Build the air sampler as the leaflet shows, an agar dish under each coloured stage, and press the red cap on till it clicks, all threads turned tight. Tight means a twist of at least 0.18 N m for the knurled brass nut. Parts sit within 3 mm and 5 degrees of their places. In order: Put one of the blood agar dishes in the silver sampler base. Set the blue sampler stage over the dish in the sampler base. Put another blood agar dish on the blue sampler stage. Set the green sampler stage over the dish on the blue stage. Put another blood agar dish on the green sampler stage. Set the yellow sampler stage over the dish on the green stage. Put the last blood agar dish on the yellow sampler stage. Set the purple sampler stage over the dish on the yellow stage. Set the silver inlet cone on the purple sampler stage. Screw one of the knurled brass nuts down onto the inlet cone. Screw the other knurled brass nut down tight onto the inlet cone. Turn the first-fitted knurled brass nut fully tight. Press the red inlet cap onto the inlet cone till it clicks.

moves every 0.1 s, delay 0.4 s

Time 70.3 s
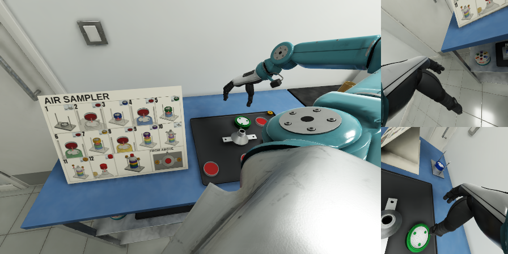C545 R552592380500600501412499547083t515498624i522596625m504596625e604521310 L413615235505600496580494440096t515512623i521394624m504394625e456612174 E447546

R538528501
R529525501
R519519501
R510513501
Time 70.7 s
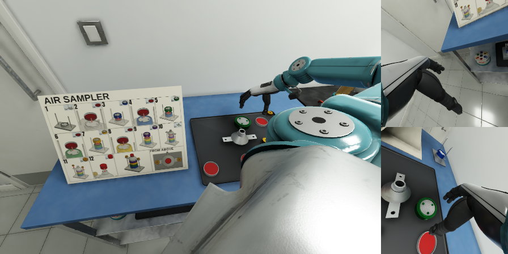C545 R572604381499600500413499550083t515498624i522596625m504596625e608529307 L413615235505600496580494440096t515512623i521394624m504394625e456612174 E447546

R504508500
hold
hold
hold
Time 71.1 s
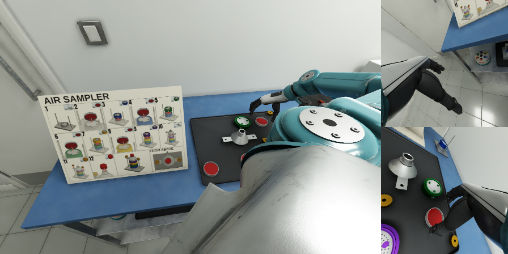C545 R585614382499600500414499551083t515498624i522596625m504596625e608537308 L413615235505600496580494440096t515512623i521394624m504394625e456612174 E447546

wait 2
R500505500t500505500i500494500m500495500
R499509500
R499509500t500505500i500494500m500495500
R500507500t500504500m500499500
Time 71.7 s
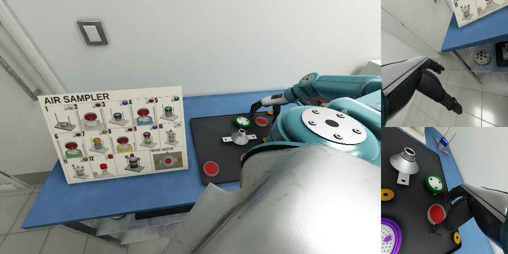C545 R586616382500600500414500551083t515498624i522596625m504596625e608539308 L413615235505600496580494440096t515512623i521394624m504394625e456612174 E447546

Rt501514500i499491500m500495499
Rt500503500i500497500m500498500
Rt500498500i500502500
hold
